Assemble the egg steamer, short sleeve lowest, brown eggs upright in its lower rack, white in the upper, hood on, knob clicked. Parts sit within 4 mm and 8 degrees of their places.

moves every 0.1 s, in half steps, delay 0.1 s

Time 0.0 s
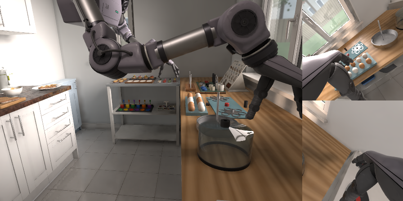C516 R568540348500600500599500486096t515488623i526605624m505606625r484606622l460602603e471508379 L524547560500600500401500515096t515512623i526395624m505394625r484394622l460398603e442462609

hold
Lm500502500
Lm500519499r501511501l500502501
Lm500544485r504542494l505524507
Lm500555462r505563467l511553495
Li500501500m500540456r503550447l512560467
Lr501521458l507537454
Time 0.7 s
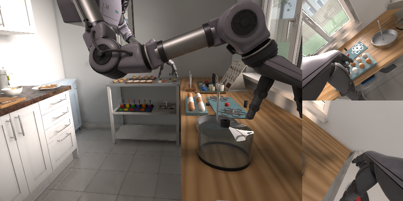C516 R568540348500600500599500486096t515488623i526605624m505606625r484606622l460602603e471508379 L524547560500600500401500515073t515512623i526395625m505453590r489458590l472453597e442462609

Lr500503480l501510466
Li500499500m500501494r500501493l499498485
Li500501501m500500495r500500495l500499494
L494502501502496500500t500497501i499508501
L484504503502492500500t500493501i499512501
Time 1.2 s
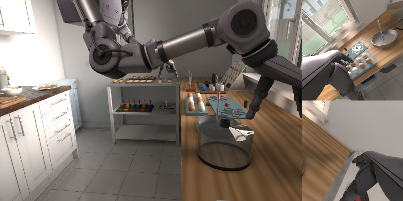C516 R569540348500600500599500486096t515488623i526605624m505606625r484606622l460602603e471508379 L524547561500600501401500513069t515512623i526398625m505457574r489460567l473462560e440464608

L466512503504482498500t500490501i499512500
L449518510508472499500t500489501i499510500
L433526508510466501500t500490500i499510500
L433526514512464501500t500490500i499511500
L436526517510462501500t500489500i499511500
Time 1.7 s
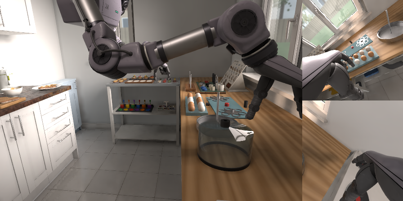C516 R568540348500600500599500486096t515488623i526605624m505606625r484606622l460602603e471508379 L511552563499600507401500489044t515496625i524417626m505457574r489460566l473462560e415481590

L436528517510462501500t500489500i499510500
L438530517510464503500t500490500i500505500
L436532519510462503500t500491500i500504500
L436530517508462503500t500496500i499508499r500500499l500500499
L438528517508462503500t502478495i498527492m500500497r500500497l500500497
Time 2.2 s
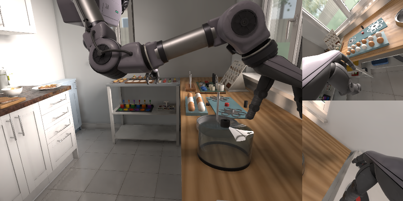C516 R568540348500600500599500486096t515488623i526605624m505606625r484606622l460602603e471508379 L494559568494599514410501456024t515482625i523429626m505457574r489460566l473462560e398488568

L440528519510462505500t500501500i500499500m500500501r500500499l500500499
L442528519509462507500t500499500i501494501m500500501r500500501l500500501
L440528517507462507500t499509502i501485504
L442528517507464507500
L440528517507462507500
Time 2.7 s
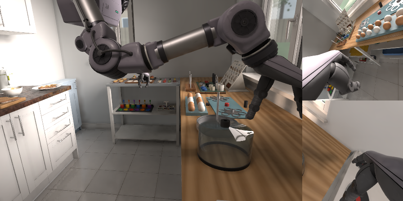C516 R568540348500600500599500486096t515488623i526605624m505606625r484606622l460602603e471508379 L478567573484597517430501429021t515479625i523429626m505457574r489460566l473462560e392490555

L443526515507462507500i500499500
L444524515507462509500
L444524515507464509500
L446524516505464510500
L444524515505462510500
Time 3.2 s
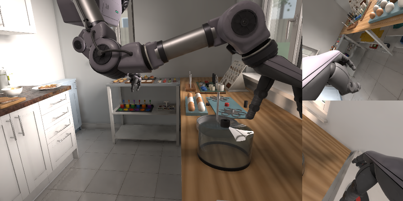C516 R568540348500600500599500486096t515488623i526605624m505606625r484606622l460602603e471508379 L462573577471595515458502409023t515480625i523428626m505457574r489460566l473462560e392492550

L446520516505464510500
L445520513503464512500
L447518514503464512500
L449516512503462512500
L451514510503464514500
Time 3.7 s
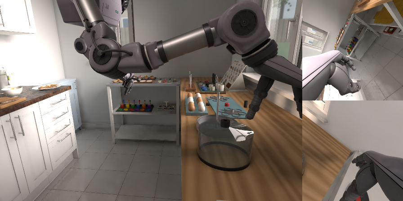C516 R568540348500600500599500486096t515488623i526605624m505606625r484606622l460602603e471508379 L448578580458591506490502401023t515480625i523428626m505457574r489460566l473462560e394494552

L451514510501464514500
L451514510499464514500
L453510508499464514500
L453508506499464514500
L455508504497464514500
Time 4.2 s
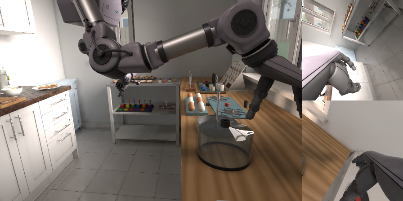C516 R568540348500600500599500486096t515488623i526605624m505606625r484606622l460602603e471508379 L434581581448585490523503403023t515480625i523428626m505457574r489460566l473462560e398494560

L455506504495466516500
L455504504495464516500
L456502502495464516500
L458500500493464515500
L460498497491466513500
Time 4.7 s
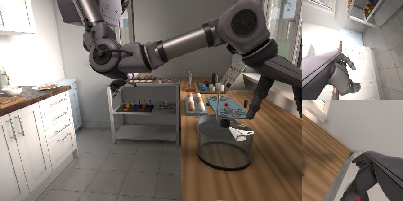C516 R568540348500600500599500486096t515488623i526605624m505606625r484606622l460602603e471508379 L422582581444576469553504415023t515480625i523428626m505457574r489460566l473462560e402490571

L462496497489466513500
L462494495489464513500
L466494495489464513500
L468494493487464511500
L466492493487464511500
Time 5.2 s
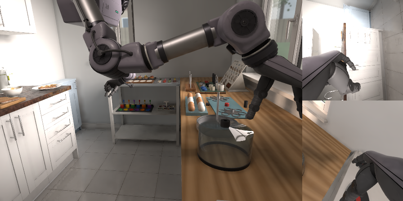C516 R568540348500600500599500486096t515488623i526605624m505606625r484606622l460602603e471508379 L412580578451565442578504438023t515480625i523428626m505457574r489460566l473462560e407483583

L470492493487464509500
L473494492485464507500
L474494494485466507500
L476496498488466505500
L482500498490470503500
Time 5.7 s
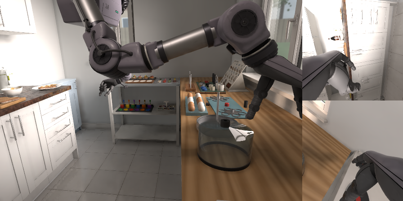C516 R568540348500600500599500486096t515488623i526605624m505606625r484606622l460602603e471508379 L406578576469555422594504465023t515480625i523428626m505457574r489460566l473462560e412477591

L488500501494478501500
L494500499496488502500
hold
hold
hold
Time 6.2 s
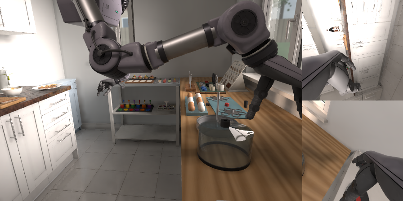C516 R568540348500600500599500486096t515488623i526605624m505606625r484606622l460602603e471508379 L405578576474553419596504472023t515480625i523428626m505457574r489460566l473462560e413477592

B500502496
B501506488
L500500502 B502510479
B503514472
B504517464
B505520457
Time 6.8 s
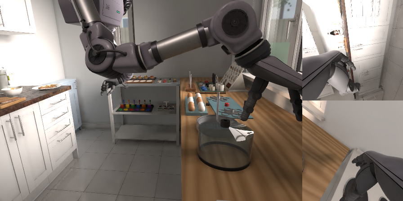C516 R561540344500600500598500480096t515488623i526605624m505606625r484606622l460602603e465508382 L413578582469553421594504466023t515480625i523428626m505457574r489460566l473462560e424477599

B506524449
B507527444
B508530437
B508532432
B509534427
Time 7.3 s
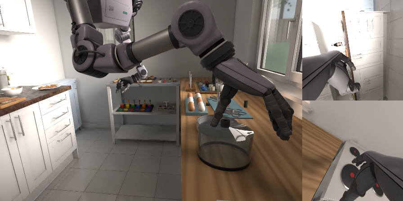C516 R539540334500600500592500461096t515488623i526605624m505606625r484606622l460602603e451508392 L442578598454553429585504448023t515480625i523428626m505457574r489460566l473462560e457477612

B510537422
B510538421
B511539417
B512540413
B512541413
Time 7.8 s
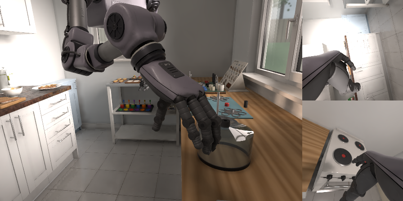C516 R504540329500600500577500436096t515488623i526605624m505606625r484606622l460602603e436508409 L486578609435553445566504425023t515480625i523428626m505457574r489460566l473462560e506477618

B511541414
B511540416
B511539415
B511538417
B510538419
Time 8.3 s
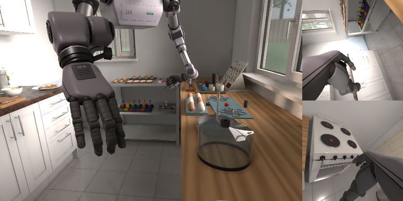C516 R466540335500600500553500415096t515488623i526605624m505606625r484606622l460602603e426508432 L536578606421553468540504408023t515480625i523428626m505457574r489460566l473462560e558477609

B509536425
B509534427
B509531433
B508529438
B506526446
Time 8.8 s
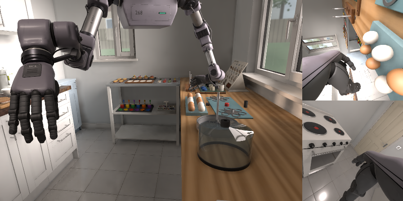C516 R436540348500600500529500404096t515488623i526605624m505606625r484606622l460602603e424508452 L576578592416553490514504401023t515480625i523428626m505457574r489460566l473462560e596477589

B505523452
B505520458
B504516466
B503513473
B501509481
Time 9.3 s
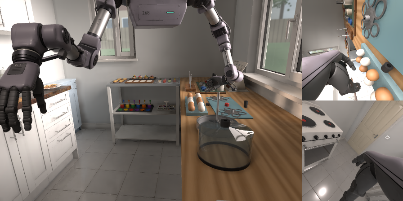C516 R421540360500600500513500401096t515488623i526605624m505606625r484606622l460602603e425508463 L597578578415553503499504400023t515480625i523428626m505457574r489460566l473462560e615477575

B501505490
hold
hold
hold
hold
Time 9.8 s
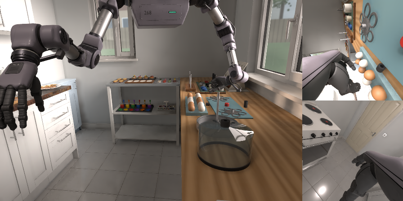C516 R419540362500600500511500401096t515488623i526605624m505606625r484606622l460602603e426508465 L600578576415553505496504400023t515480625i523428626m505457574r489460566l473462560e617477573

hold
L500510502
L499524506
L495544510500498500500
L495556514
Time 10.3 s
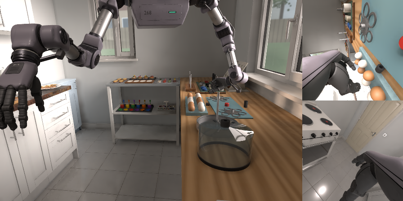C516 R419540362500600500511500401096t515488623i526605624m505606625r484606622l460602603e426508465 L600581577415552505496504400023t515480625i523428626m505457574r489460566l473462560e614482572

L495550510500498498500
L497534506
L502516502
hold
L500500500500500500500
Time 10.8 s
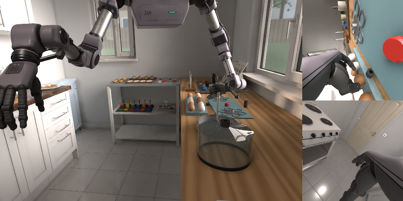C516 R419540362500600500511500401096t515488623i526605624m505606625r484606622l460602603e426508465 L600591579415553504498504400023t515480625i523428626m505457574r489460566l473462560e608491569

hold
L500502500
L500512498500504500500
L498526498500506498500
L496542496500510498500
L496550496500510498500t500497500i500503500
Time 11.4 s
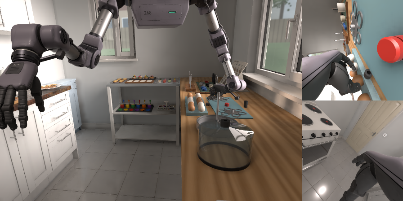C516 R419540362500600500511500401096t515488623i526605624m505606625r484606622l460602603e426508465 L600594579416553506495504400023t515480625i523428626m505457574r489460566l473462560e604496566

L496544496500508498500t500496499i500504499
L498530498t500489498i499511498m500500498r500500498l500500498
L500516502t500497500i500502500m500499500r500501500l500500499
Lt500494499i499506499m500500499r500500499
Lt500503501i500496501m500500501r500500501l500500501
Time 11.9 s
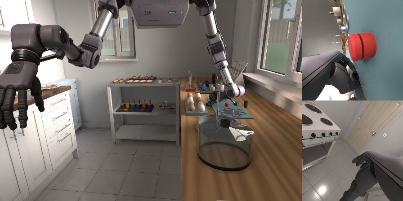C516 R419540362500600500511500401096t515488623i526605624m505606625r484606622l460602603e426508465 L599603578416554510491504401012t515473624i522435625m505456574r489460565l473462558e600503560

Lt500501501i500500501
Lt500498501i500502501
Lt500495500i500505500
Lt500494500i499506500
Lt500498499i500503499
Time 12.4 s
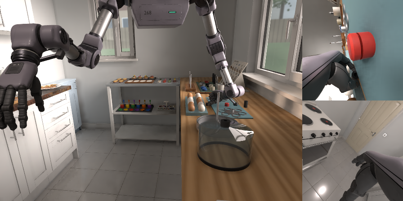C516 R419540362500600500511500401096t515488623i526605624m505606625r484606622l460602603e426508465 L599603578417554510491504401010t515471625i522437626m505456574r489460566l473462559e600503560

Lt501490497i499511496m500500499r500500499l500500499
Lt502482494i498518493m500500497r500500497l500500497
Lt503476492i498522491
Lm500500497r500500497l500500498
Lm500500497r500500497l500500498
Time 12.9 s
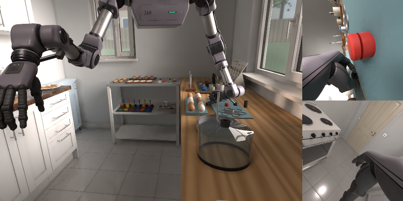C516 R419540362500600500511500401096t515488623i526605624m505606625r484606622l460602603e426508465 L599603578417554510491504401006t512469624i522439625m505456571r489460563l473462557e600503560

Lt506478493i498522491m500500497l500500498
Lm500500497r500500497l500500498
hold
L500498500t507478492i498522490m500500497r500499497l500499498
L500488500498502500500
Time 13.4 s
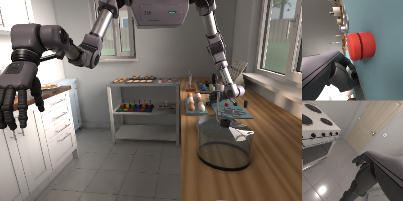C516 R419540362500600500511500401096t515488623i526605624m505606625r484606622l460602603e426508465 L599603578417554510491504401006t512469624i522439626m505456567r489460559l473462554e600503560

L500476496498504498500m500500497r500499498l500499498
L503474484499510490500
L505478464496516482500
L507482442492520475500m500499499r500499499l500499499
L510484429490520471500
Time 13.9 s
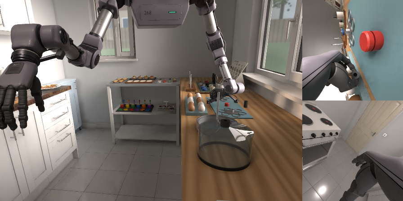C516 R419540362500600500511500401096t515488623i526605624m505606625r484606622l460602603e426508465 L600598573423562516482503402006t513469624i522439625m505456564r488459557l473461552e601495569

L511486421489520469500
L511486417487520469500
L512484411487520469500
L512484407485518469500
L510482405482518470500
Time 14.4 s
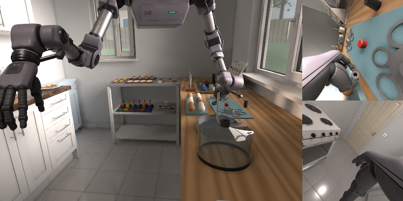C516 R419540362500600500511500401096t515488623i526605624m505606625r484606622l460602603e426508465 L604594552447582520464500407007t513469624i522439625m505455563r488458556l472460551e597496571

L510478403482518470500
L510474401482518472500t507478492r500499500
L511470397480520472500
L510468401480518474500
L508466400480518476500
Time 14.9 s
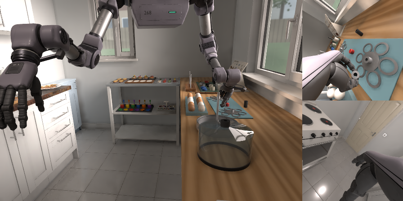C516 R419540362500600500511500401096t515488623i526605624m505606625r484606622l460602603e426508465 L608588525473596512448496415007t514469624i522439625m505455563r488457556l472460551e586504567

L509462398480518476500
L508458400480518478500
L510456405480516480500
L510454403479516482500
L508450402479516482500
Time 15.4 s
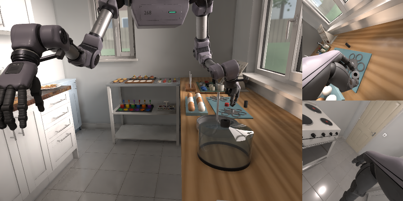C516 R419540362500600500511500401096t515488623i526605624m505606625r484606622l460602603e426508465 L611577499493600497435493425007t515469624i522439625m505455563r488457556l472460551e576512557

L508448402479516484500
L508448408481514484500
L510446407481514486500
L508444406481514488500
L510444409481514488500
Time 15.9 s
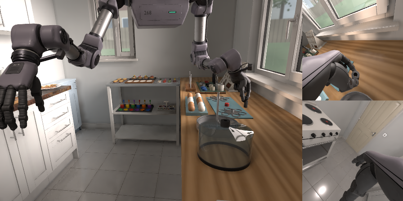C516 R419540362500600500511500401096t515488623i526605624m505606625r484606622l460602603e426508465 L614563473505598479424490436007t515469624i522439625m505455563r488457556l472460551e570519543

L510444409483512489500
L510442407483512491500
L510442409483512491500
L510442410483514492500
L512442407483514492500
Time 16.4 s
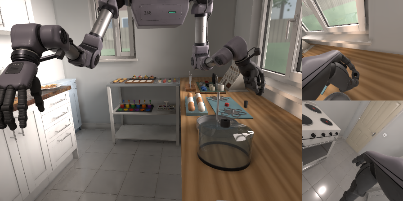C516 R419540362500600500511500401096t515488623i526605624m505606625r484606622l460602603e426508465 L617548448510593464416488447007t515469624i522439625m505455563r488457556l472460551e569523526

L512444409483514492500
L512446409483514492500
L511450413482512494500
L512462431484510495500
L508478455490508497500
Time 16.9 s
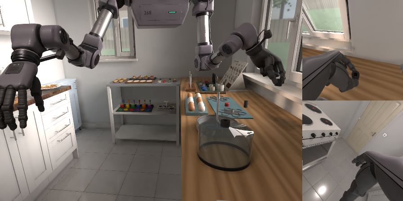C516 R419540362500600500511500401096t515488623i526605624m505606625r484606622l460602603e426508465 L620533424510585449410486459007t515469624i522439625m505455563r488457556l472460551e571523509

L502492480
hold
L500500500498500500500
hold
L500500500
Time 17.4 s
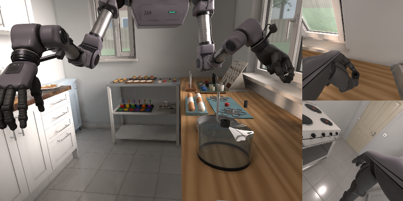C516 R419540362500600500511500401096t515488623i526605624m505606625r484606622l460602603e426508465 L620532420509584446409486462007t515469624i522439625m505455563r488457556l472460551e572523507

hold
B496496503
B489490507
B480482513
B471475517
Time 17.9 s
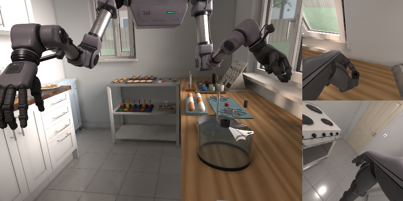C516 R418540364500600500513500401096t515488623i526605624m505606625r484606622l460602603e422508467 L618531425510584446409486460007t515469624i522439625m505455563r488457556l472460551e568523512

B465469522
B459463526
B454458529
B452456530
B449453532
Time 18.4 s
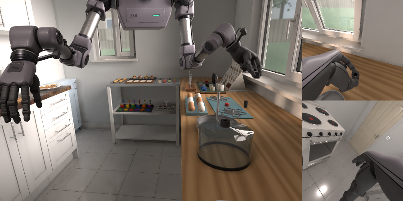C516 R411540375500600500522500402096t515488623i526605624m505606625r484606622l460602603e406508478 L604531455515584447413486452007t515469624i522439625m505455563r488457556l472460551e546523537

B448452533
B449453532
B453457530
B456460528
B461465524
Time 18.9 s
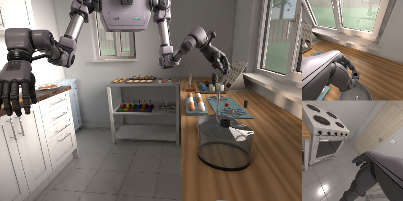C516 R401540388499600500533500406096t515488623i526605624m505606625r484606622l460602603e385508489 L584532489521584449420485442007t515469624i522439625m505455563r488457556l472460551e517523563

B467470521
B474476517
B481483512
B489491507
hold
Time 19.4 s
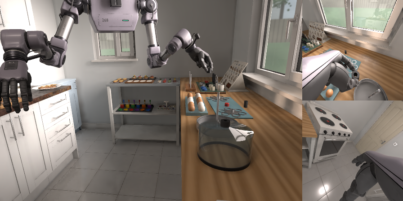C516 R395540393499600500538500408096t515488623i526605624m505606625r484606622l460602603e374508493 L573532504524584451423486438007t515469624i522439625m505455563r488457556l472460551e502523575

hold
hold
hold
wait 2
R500502500 L500502500
R500512500e500512500 L500512500e500512500
